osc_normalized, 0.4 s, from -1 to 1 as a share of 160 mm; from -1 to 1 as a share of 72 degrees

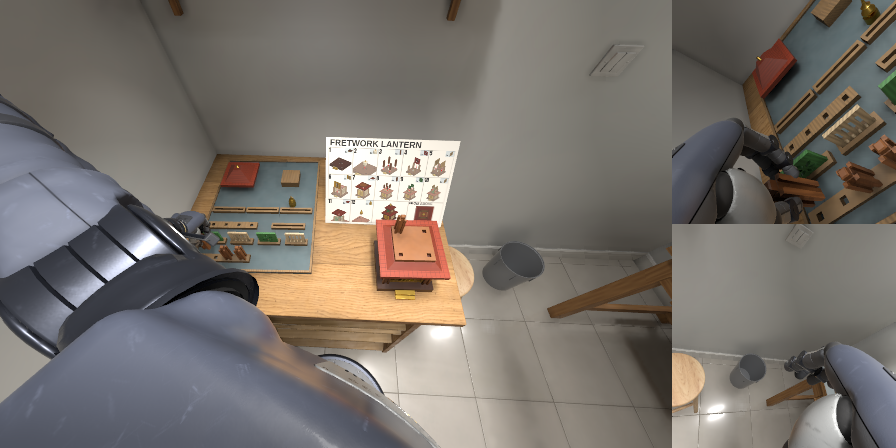R 529 -289 531, 0 0 -100, 100 0 0, 96, tips 15 -12 123, 21 106 124, 4 106 125, -13 107 122, -28 104 102. L 186 575 139, -11 17 -98, -83 -56 0, 14, tips 15 -33 124, 24 -61 125, 6 -62 125, -10 -40 59, -21 -40 54. Base. Head 35 56. Camera 108 42 767, 46 32 -83, 58 -82 0

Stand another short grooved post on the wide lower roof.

[0.000, 0.000, 0.000, 0.000, 0.000, 0.000, -1.00, 0.000, 0.000, 0.000, 0.000, 0.000, 0.000, 0.000, 0.000, 0.000, 0.000, 0.000, 0.000, 0.000, 0.000, 0.000, 0.222, -0.165, 0.264, 0.000, 0.000, 0.000, 1.00, 0.002, 0.028, 0.011, 0.002, -0.019, 0.008, -0.001, -0.014, 0.008, -0.003, -0.005, -0.007, -0.003, -0.008, -0.015, 0.000, 0.000, 0.000, 0.000, 0.000]
